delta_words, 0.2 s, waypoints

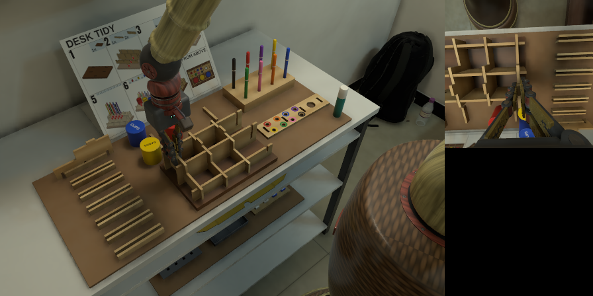R -126 726 646, 0 100 0, -79 0 -61, 5. Base. Camera 1604, -1 74 68, 100 1 0

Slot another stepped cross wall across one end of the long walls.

R down 5 close 5 B500500500
